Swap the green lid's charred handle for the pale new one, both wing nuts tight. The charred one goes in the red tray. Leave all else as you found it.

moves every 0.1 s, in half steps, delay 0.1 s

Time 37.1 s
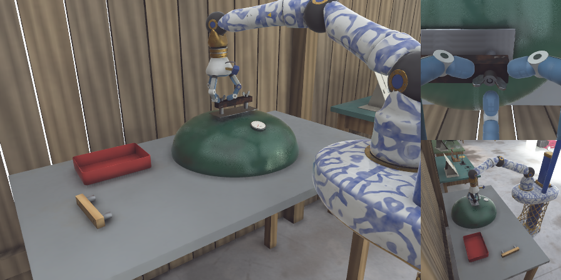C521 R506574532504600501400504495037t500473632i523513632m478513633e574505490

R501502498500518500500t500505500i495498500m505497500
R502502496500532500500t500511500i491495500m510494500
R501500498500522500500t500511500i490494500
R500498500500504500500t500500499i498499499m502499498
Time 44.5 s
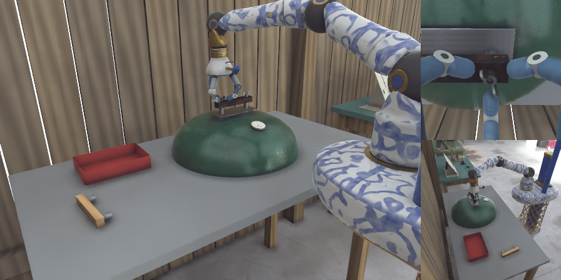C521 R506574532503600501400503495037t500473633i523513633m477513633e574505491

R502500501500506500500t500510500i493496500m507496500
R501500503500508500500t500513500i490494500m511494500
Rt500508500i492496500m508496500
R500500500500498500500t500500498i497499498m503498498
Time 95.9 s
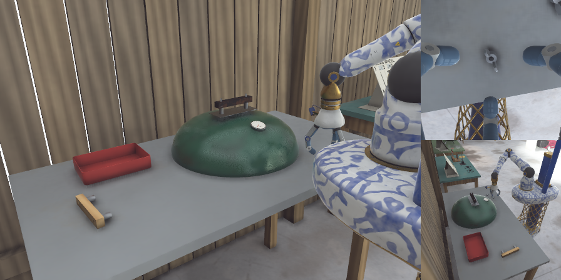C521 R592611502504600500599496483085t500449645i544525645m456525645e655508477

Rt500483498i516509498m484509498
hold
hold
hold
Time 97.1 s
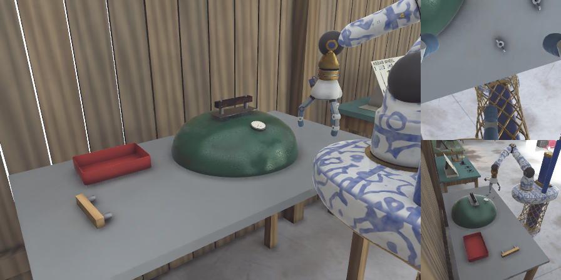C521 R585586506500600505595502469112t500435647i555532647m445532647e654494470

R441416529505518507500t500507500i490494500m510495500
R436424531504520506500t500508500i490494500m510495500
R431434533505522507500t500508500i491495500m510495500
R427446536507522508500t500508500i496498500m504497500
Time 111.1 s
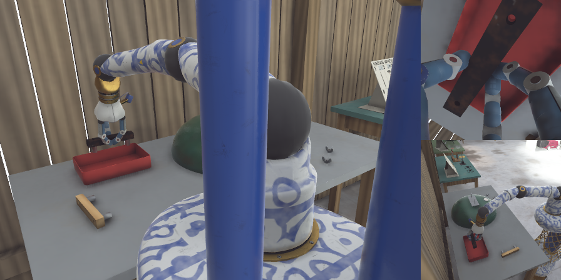C521 R416597504487596524550528418016t500469647i505506647m494506646e484526435

R499552493494500495500
R499542497
R500528500
R500518500
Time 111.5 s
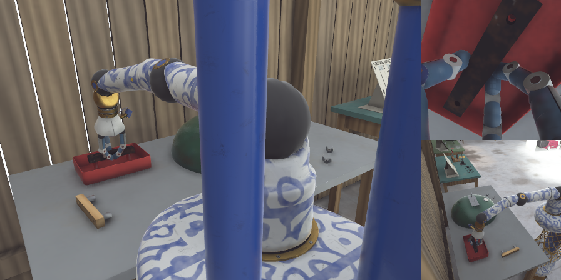C521 R416609502492598518552520417016t500469647i505506647m494506646e477536432

R500510500
hold
hold
R500502500501498498500t500512496i490491492m509492493
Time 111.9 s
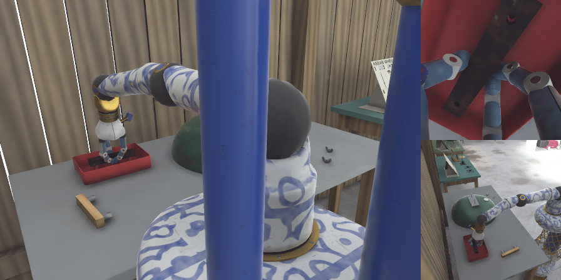C521 R416612502492598519552520417016t500469647i505506647m494506646e476537432

R500502500501496498500t500504498i505499497m495500498
R500500500t500497500i522509500m479510501
Rt500494500i528512500m474513501
R500498500t500493500i528513500m474513501
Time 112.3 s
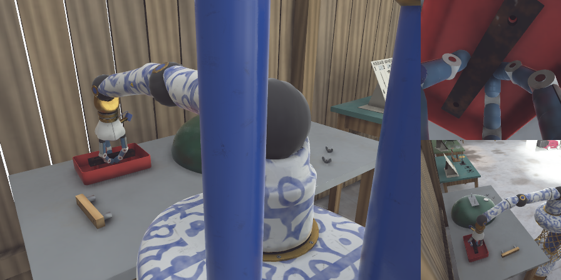C521 R416612502492598519553520418022t500468646i509508645m489508645e476537432

Rt500496500i515508500m487507500
R500498500i505503500m495502500
R500492500
R504472497m501500500
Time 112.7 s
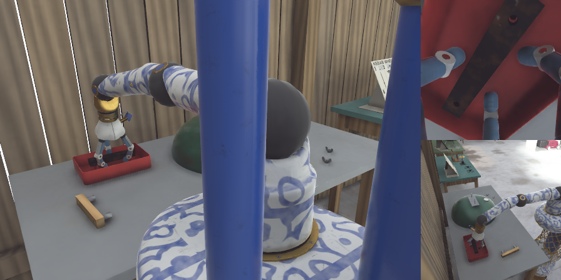C521 R416612502492598519553520418062t500462647i534520646m466519647e476537432

R504450491500498500500m501500500
R507432481501488498500i499500500
R505424467500476496500
R507442439502454492500
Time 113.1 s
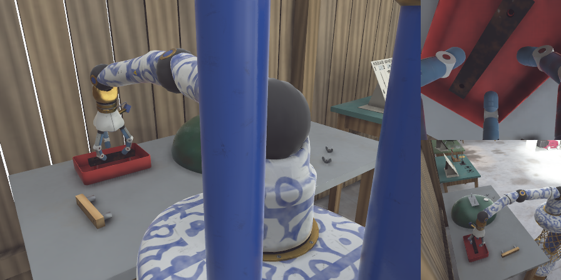C521 R416602500492598519556521420061t500462647i533519647m467519647e482529434

R512466412504432491500e579436516
R515480396505418489500
R513488386505412489500
R512492384504410487500
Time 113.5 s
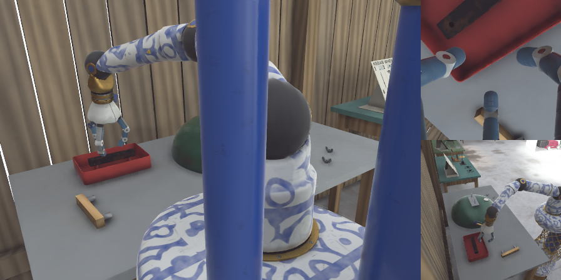C521 R419593483490598519587518454060t500462647i533519647m467519647e497514437

R514492384504412487500
R513492386504412487500
R513496391504414487500e523486498
R510514407503426488500
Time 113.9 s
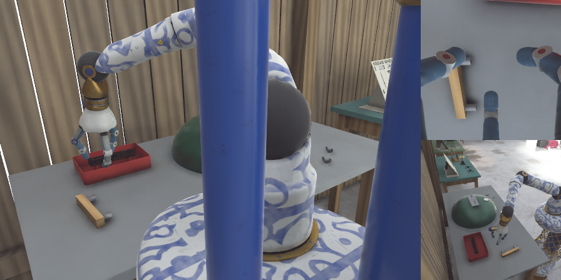C521 R421591458487598516598510519060t500462647i533519647m467519647e506505436

R506532427500442491500
R505546453498464495500
R502552477499482497500
R501546489500492500500
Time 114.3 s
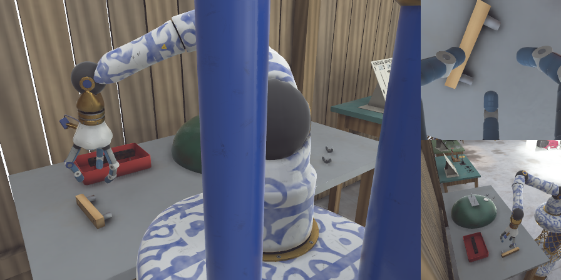C521 R423596443487598513582503557060t500462647i533519647m467519647e507506436

R499534497
R500518500
hold
hold
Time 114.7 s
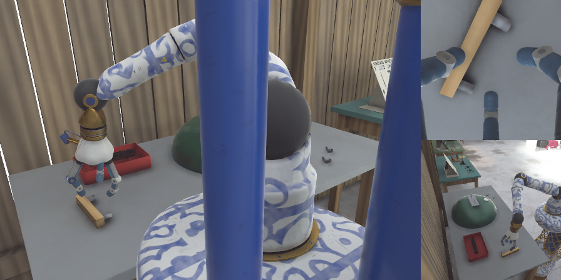C521 R423605441487598513579502562060t500462647i533519647m467519647e506510437

hold
R488508483498498499500t500505500i496497500m504497500
R479514470498496499500
R483518476500496500500t500505500i496497500m505497500
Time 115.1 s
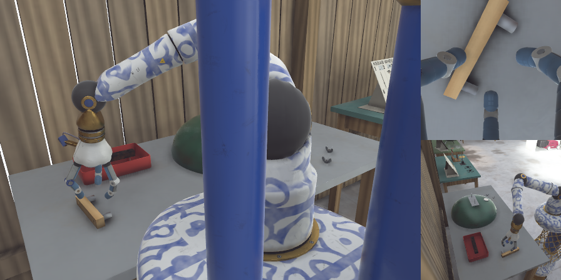C521 R422606438487598512578503562056t500464647i531518647m469518647e504510437

R494522490t500505500i496498500m505497500e494516504
R500530500t500505500i496498500m505498500e495526506
R500536500t500505500i496498500m505498500
R500530500t500505500i496498500m505497500
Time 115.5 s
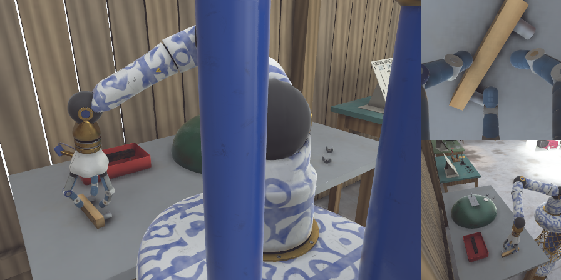C521 R420612436487598512577503563044t500470647i527515646m474515647e501514438

R500518500t500505500i496498500m504497500
R502508501t500505500i496498500m504497500
R502504501t500499500i496498500m505497500
Ri496498500m505497500
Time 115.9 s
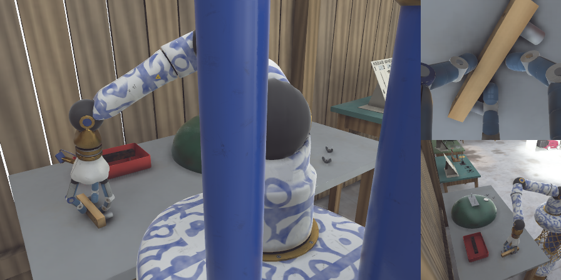C521 R420616436487598512577503563033t500476647i522513646m479512647e500517438

R500500500i496497500m505497500
Ri496497500m505497500
Ri496497500m505497500
Ri496498500m505497500
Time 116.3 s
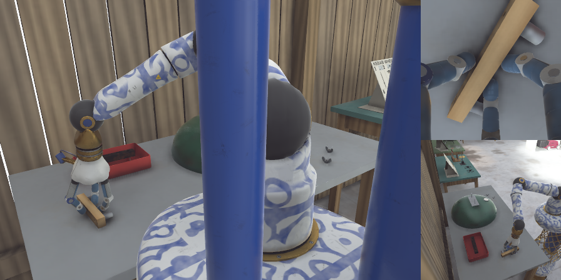C521 R420616436487598512577503563028t500473647i518510647m484509647e500517438

Ri496498500m505497499
Ri496498500
Ri496498500m500500499
Ri495497500
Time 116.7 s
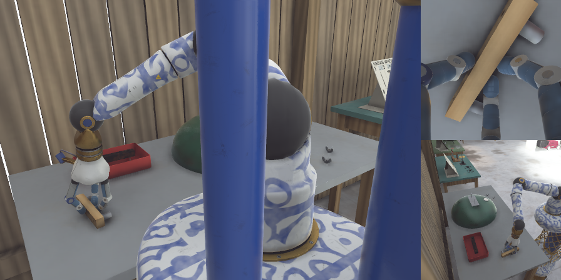C521 R420616436487598512577503563022t500473647i514508647m488507647e500517438

Ri495497500
Ri495497500
Ri495496499
Ri494496499
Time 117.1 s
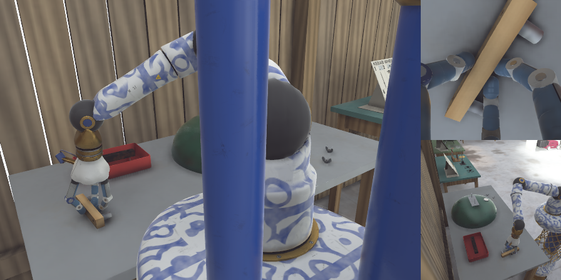C521 R420616436487598512577503563019t500472647i509506648m488507646e500517438

Rt500503499i496497497m502498499
Rt500508497i492494494m507495496
Rt500512496i488492491m512493493
Rt500512496i488491492m511494494
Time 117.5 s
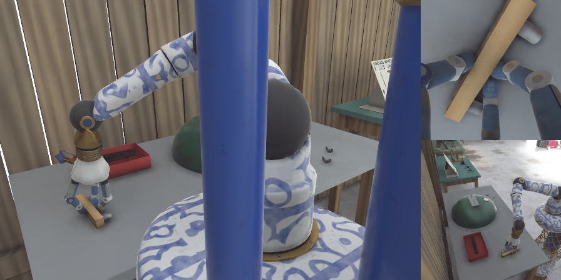C521 R420616436487598512577503563014t500473646i505505646m491505645e500517438

Ri490491493
R500496500
R500476500
R501450498
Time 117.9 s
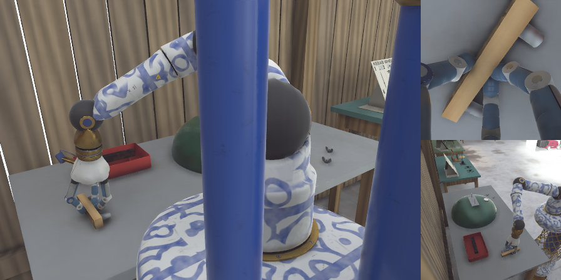C521 R420616436487598512577503563012t500474646i504505645m492505644e500517438

R503424499
R504404497e521450488
R504392495e525448485
R508390493e528444480
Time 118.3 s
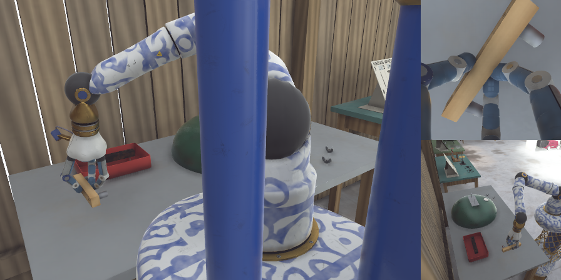C521 R421597436487598512577503563012t500474646i504505645m492505644e504508436

R512392488e528444478
R515390487e529446476
R516394486e527450476
R516400486e524456474
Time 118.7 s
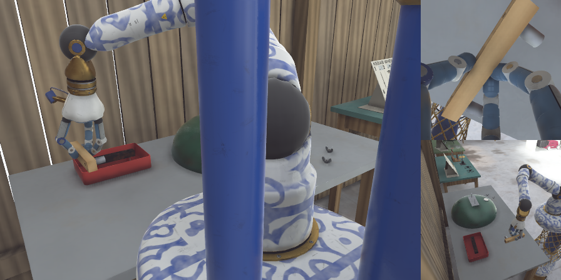C521 R424574434486598512577503563012t500474646i504505645m492505644e511495432

R515414487e519464478
R512430490
R507448495
R504466495
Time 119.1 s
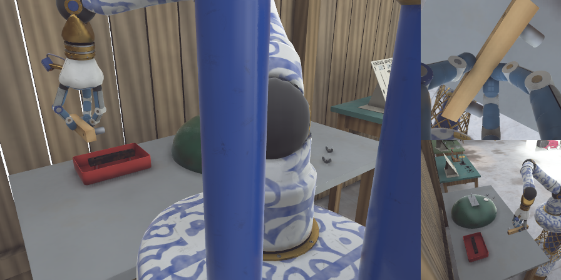C521 R426556431486598512577503563012t500474646i504505645m492505644e516487427

R504482497
hold
R500498500i491490493
hold
hold
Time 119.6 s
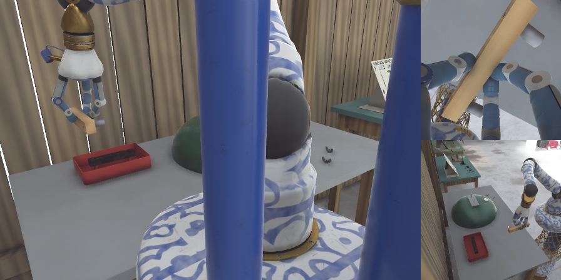C521 R427553431487598512578503563012t500474646i504505645m492505644e516485425

B500496500
B500490500
B500482500
B500475500
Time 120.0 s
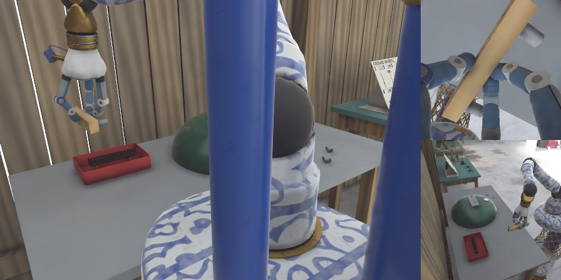C521 R429553432487598512578503563012t500474646i504505645m492505644e518485427

B500468500
B500462500
B500456500
B501451500
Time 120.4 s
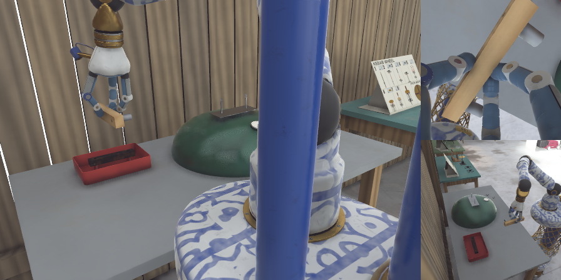C521 R442553441487598512578503563012t500474646i504505645m492505644e529485434

B501448500
B500445500
B500443500
Rt500512496i492490494 B500441500
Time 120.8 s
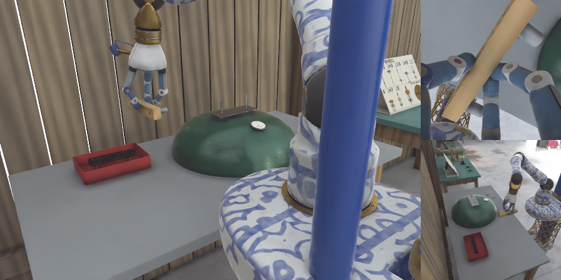C521 R458553452487598512578503563012t500474646i504505645m492505644e548485447

B500441500
B500442500
B500444500
B500447500
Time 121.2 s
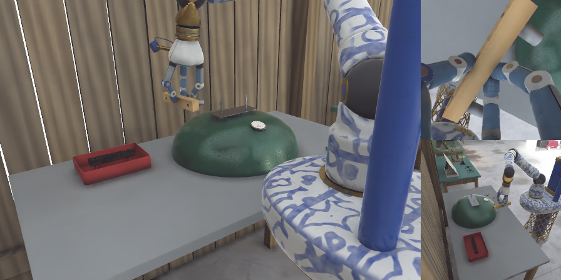C521 R482553468487598512578503563012t500474647i504505646m492505644e569485461

B501451500
B501456499
B500462499
B500468500
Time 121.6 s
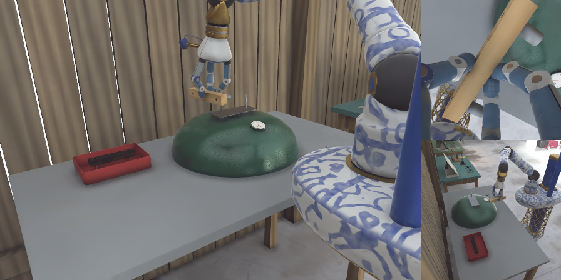C521 R499553480487598512578503563012t500474647i504505646m492505644e587485474

B500474500
B500481500
B500489500
hold
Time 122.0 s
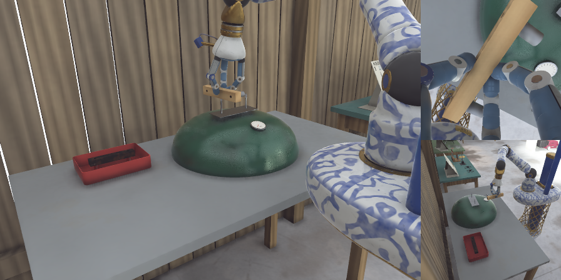C521 R508553486487598512578503563012t500474647i504505646m492505644e596485480

hold
hold
hold
hold
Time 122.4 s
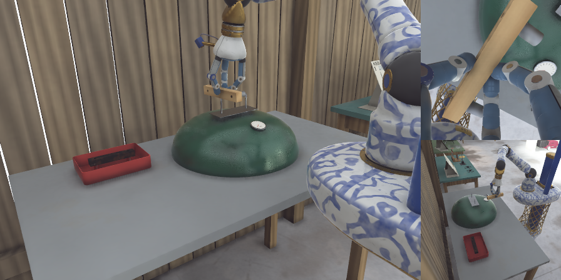C521 R508553486487598512578503563012t500474647i504505646m492505644e597485481

hold
R503498508502506510500
R507500521504514520500
R511500532504522529500
R513500537505528536500
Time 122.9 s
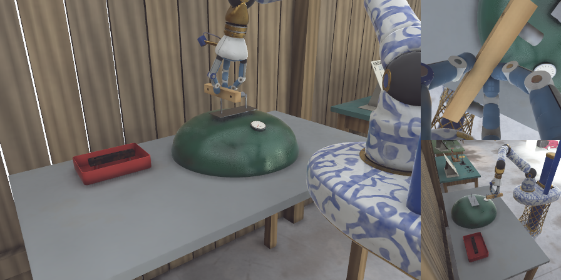C521 R508553488483598513579506560012t500474647i504505646m492505644e602485480

R514500540507532541500
R515500543508532542500
R515502543507532541500e562502481
R515502543507532541500e555502482
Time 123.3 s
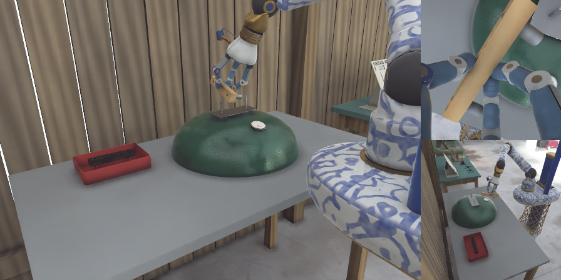C521 R510553497458587526586529541012t500474647i504505646m492505644e616484477

R513502542507532541500e547504485
R513504542507530541500e542518496
R513504542508530542500e543548517
R513504542508532542500e543580534
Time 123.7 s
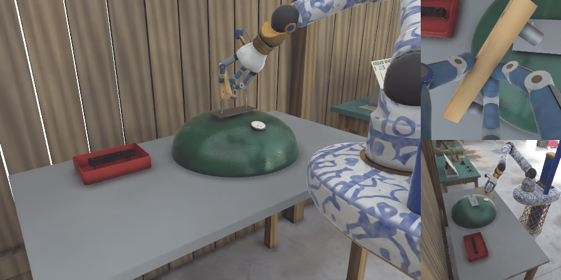C521 R512553507442570541581554523012t500474647i504505646m492505644e627486475

R510502543508532544500e539606543
R510502543508532544500e530620544
R510502543508532542500e518626540
R510504543508532542500e504628533
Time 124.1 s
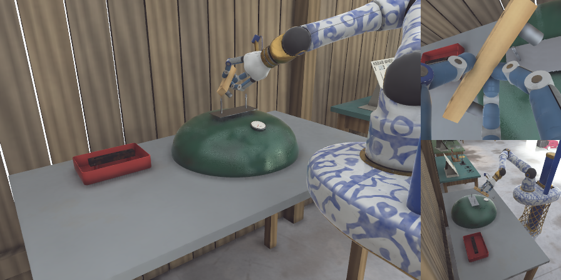C521 R514553516435551557566574510012t500474647i504505646m492505644e635506483

R508504542508534542500e498622528
R508504544508534542500
R508502544508534542500
R508504544508534542500
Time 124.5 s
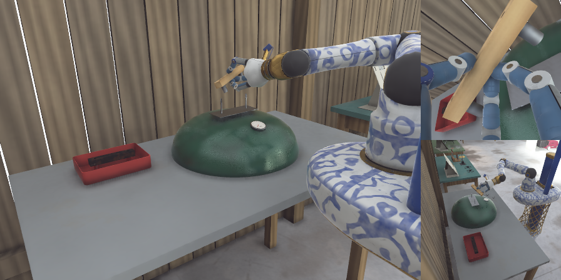C521 R517553526440524576538592501012t500474647i504505646m492505644e635532489

R508506542509532540500
R508512539508530537500
R506524529506524529500e465554503
R503538517503514517500e476520504
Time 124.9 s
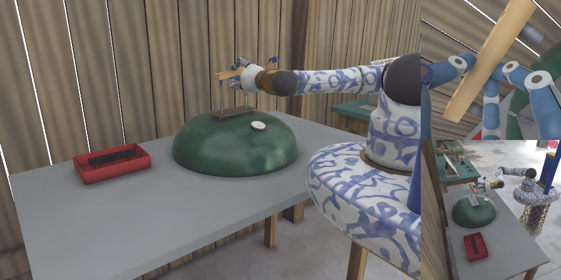C521 R519554536454504589509600500012t500474647i504505646m492505644e628552490

R501538507503508508500e485510504
R501534503e489500504
R500520500e494494504
hold
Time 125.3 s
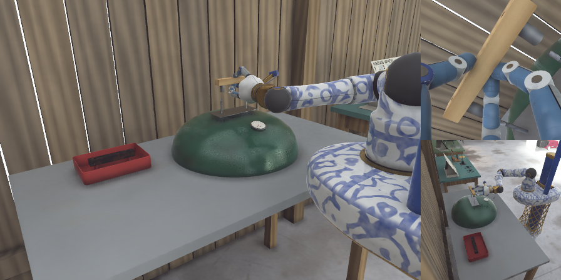C521 R519561538461499592500600502012t500474647i504505646m492505644e625555491

hold
hold
R497506496504500500500
R495512493511502501500
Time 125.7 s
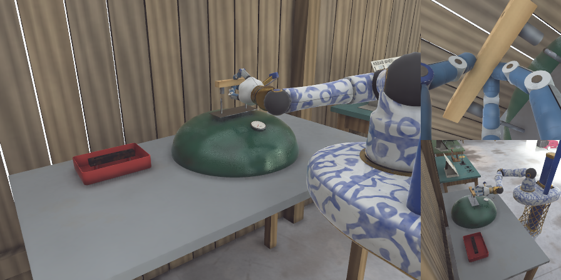C521 R519562538461499592500600502012t500474647i504505646m492505644e624554491

R495514493510502503500
R495514496
R498514499e495498502
R500518500e496488505
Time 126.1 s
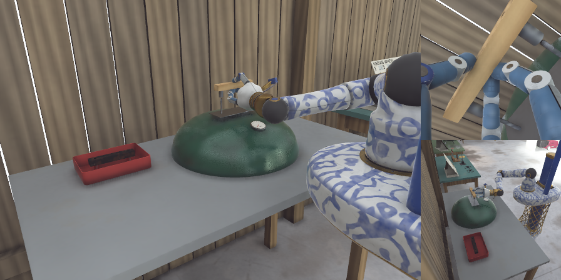C521 R518565537462493592499600507012t500474647i504505646m492505644e622557491

R500522500e496490505
R500524500e494496504
R499526502e496506500
R499526502e496510498
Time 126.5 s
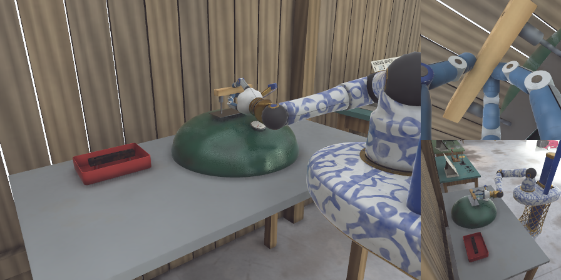C521 R518569537461493592499600507012t500474647i504505646m492505644e621556492

R500516500
R500506500
hold
hold
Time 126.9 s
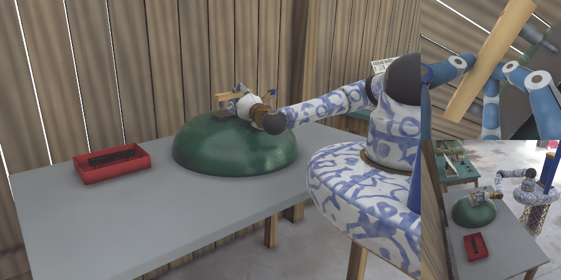C521 R518573537461493592499600507012t500474647i505505646m492505644e621557491

R500500500t500509496i494493495m506496496
R500502500t500503499i498497499m502499499
R500504500t500499500i501500500m499500500
R500502500497500496500t500499500i501501500m499501500
R499500502492500494500t500498500i502501500m498501500
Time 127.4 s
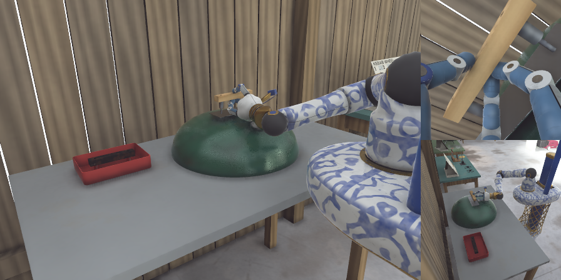C521 R518574537461494592500600507014t500472647i505506646m492506645e621558491

R499500502486500491500t500498500i502501500m498501500
R499502502480500486500t500495500i507503500m493504500
R499502502475500483500t500492500i518508500m484508501
R498502504473500482500t500494500i524510499m485507502
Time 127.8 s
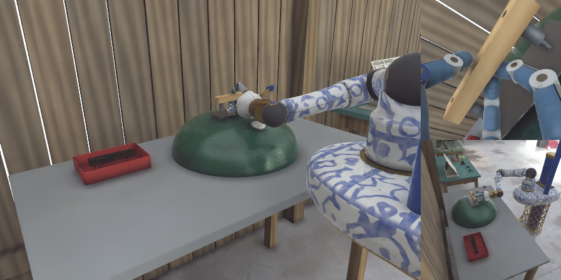C521 R518575537462508592508600495023t500469647i509509646m488508645e621554492

R496504503473500482500t500499500i523509499
R497504501475500483500t500502500i517506498
R497504501477500484500t500504500i510503499
R497504501480500486500t500504500
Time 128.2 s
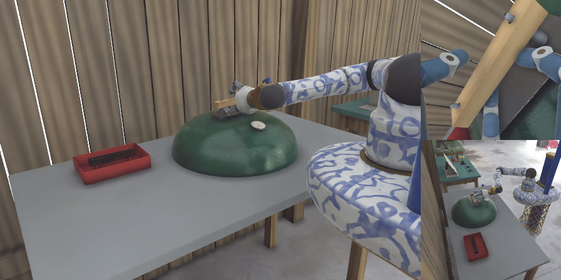C521 R518577538464530589521595476052t500466647i533519645m475514646e620547494

R499504502485500490500i501499501
Rt500502500i494497502
R504500497i491496502
R511500483i491496501
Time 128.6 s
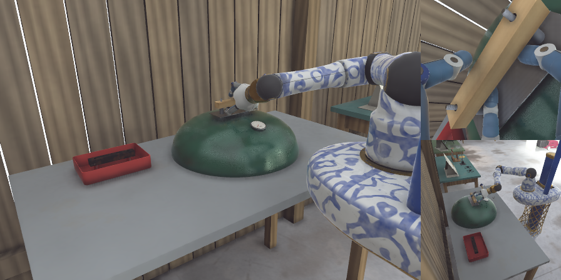C521 R518578538466539585526591468051t500469647i535519645m474514646e619543494

R521502470
R527500462
R526494459m500501500
R519474469i499500500
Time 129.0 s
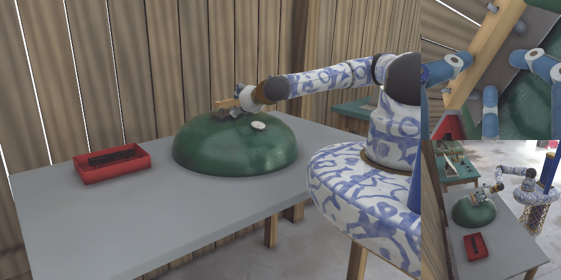C521 R522578531466539585526591468044t500470647i527515646m474514646e622543493

R513454482499500497500
R506444492
R502442496500500500500
R500452500
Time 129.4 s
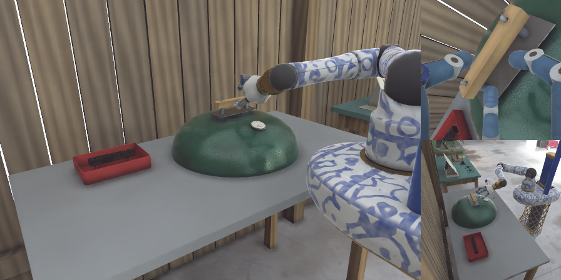C521 R525568528466540585527591468044t500470647i526515646m474515646e625538493

R500466500
R500482500
hold
hold
